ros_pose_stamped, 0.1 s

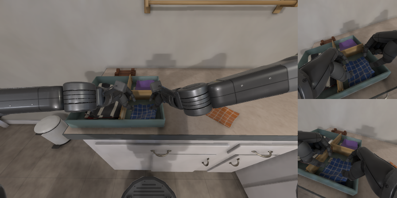R 400 -10 110, 12 48 -87, 99 -1 13, 19, tips 15 23 124, 15 70 126, 6 43 75, -10 41 66, -22 39 60. L 400 74 109, 11 -44 -89, -99 1 -13, 19, tips 15 -23 124, 16 -71 126, 6 -44 74, -10 -40 66, -22 -39 59. Base. Head 0 42. Camera 90 1 435, 72 0 -69, 0 -100 0
right_pose: {position: {x: 0.3996, y: -0.0104, z: 0.1095}, orientation: {x: -0.674, y: -0.693, z: -0.220, w: 0.131}}
right_gripper: {position: 0.0185}
right_thumb: {thumb_x: 0.0150, thumb_y: 0.0234, thumb_z: 0.1245}
right_index: {index_x: 0.0153, index_y: 0.0703, index_z: 0.1258}
right_middle: {middle_x: 0.0060, middle_y: 0.0435, middle_z: 0.0746}
right_ring: {ring_x: -0.0101, ring_y: 0.0405, ring_z: 0.0656}
right_little: {little_x: -0.0217, little_y: 0.0389, little_z: 0.0595}
left_pose: {position: {x: 0.4000, y: 0.0736, z: 0.1095}, orientation: {x: 0.675, y: -0.700, z: 0.203, w: 0.114}}
left_gripper: {position: 0.0193}
left_thumb: {thumb_x: 0.0151, thumb_y: -0.0228, thumb_z: 0.1244}
left_index: {index_x: 0.0155, index_y: -0.0706, index_z: 0.1258}
left_middle: {middle_x: 0.0061, middle_y: -0.0438, middle_z: 0.0744}
left_ring: {ring_x: -0.0096, ring_y: -0.0404, ring_z: 0.0658}
left_little: {little_x: -0.0217, little_y: -0.0393, little_z: 0.0595}
base: {forward: 0.0000, left: 0.0000, turn_left: 0.000}
head: {pan: 0.001, tilt: 0.733}

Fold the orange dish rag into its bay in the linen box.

right_pose: {position: {x: 0.4089, y: -0.0175, z: 0.1285}, orientation: {x: -0.681, y: -0.688, z: -0.199, w: 0.153}}
right_gripper: {position: 0.0236}
right_thumb: {thumb_x: 0.0151, thumb_y: 0.0212, thumb_z: 0.1245}
right_index: {index_x: 0.0152, index_y: 0.0728, index_z: 0.1258}
right_middle: {middle_x: 0.0058, middle_y: 0.0434, middle_z: 0.0737}
right_ring: {ring_x: -0.0102, ring_y: 0.0405, ring_z: 0.0652}
right_little: {little_x: -0.0213, little_y: 0.0389, little_z: 0.0588}
left_pose: {position: {x: 0.4095, y: 0.0812, z: 0.1288}, orientation: {x: 0.681, y: -0.696, z: 0.182, w: 0.136}}
left_gripper: {position: 0.0233}
left_thumb: {thumb_x: 0.0152, thumb_y: -0.0213, thumb_z: 0.1244}
left_index: {index_x: 0.0155, index_y: -0.0724, index_z: 0.1258}
left_middle: {middle_x: 0.0061, middle_y: -0.0436, middle_z: 0.0744}
left_ring: {ring_x: -0.0097, ring_y: -0.0407, ring_z: 0.0659}
left_little: {little_x: -0.0215, little_y: -0.0393, little_z: 0.0596}
base: {forward: 0.0000, left: -0.0001, turn_left: 0.000}
